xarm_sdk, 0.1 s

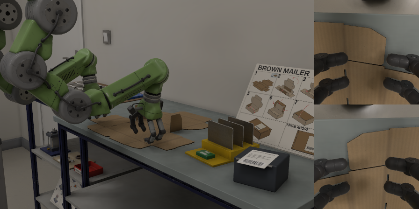R 421 -163 31, 1 27 -96, 0 96 27, 46, tips 18 -31 131, 18 31 130, -18 31 130, -18 -31 131. L 423 159 31, 1 -27 -96, 1 96 -27, 47, tips 18 32 131, 18 -31 131, -18 -31 131, -18 31 131. Base. Camera -387 -1193 462, 63 74 -23, 76 -64 -1
right.set_servo_cartesian([421.3, -162.9, 31.4, 164.2, 0.4, 179.8])
right.set_gripper_position(311)
right.move_thumb(18.4, -31.1, 130.6)
right.move_index(18.4, 31.1, 130.4)
right.move_middle(-18.4, 31.1, 130.4)
right.move_ring(-18.4, -31.5, 130.8)
left.set_servo_cartesian([423.4, 159.3, 31.4, -164.1, 0.6, 179.8])
left.set_gripper_position(317)
left.move_thumb(18.4, 31.9, 130.5)
left.move_index(18.4, -31.2, 130.8)
left.move_middle(-18.4, -31.2, 130.8)
left.move_ring(-18.4, 31.2, 130.6)
base.move(0.0, 0.0, 0.0)

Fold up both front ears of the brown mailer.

right.set_servo_cartesian([406.6, -170.8, 17.1, 165.0, -0.1, 179.6])
right.set_gripper_position(313)
right.move_index(18.4, 31.3, 130.5)
right.move_middle(-18.4, 31.3, 130.5)
right.move_ring(-18.4, -31.4, 130.0)
left.set_servo_cartesian([408.9, 167.6, 18.0, -164.6, 0.2, 179.6])
left.set_gripper_position(318)
left.move_thumb(18.4, 31.7, 130.4)
left.move_index(18.4, -31.4, 130.8)
left.move_middle(-18.4, -31.4, 130.8)
left.move_ring(-18.4, 32.0, 130.8)
base.move(-0.2, 0.1, 0.0)
